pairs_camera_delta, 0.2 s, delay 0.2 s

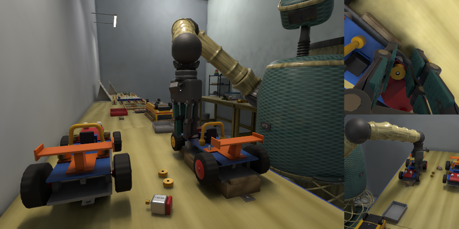R 40 44 559, 0 98 17, -70 -12 70, 24. Camera 246, 0 -98 -18

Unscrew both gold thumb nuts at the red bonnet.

position x=+0 y=+0 z=+0 rotation rx=+0.0 ry=-0.9 rz=-0.2 grip=+15
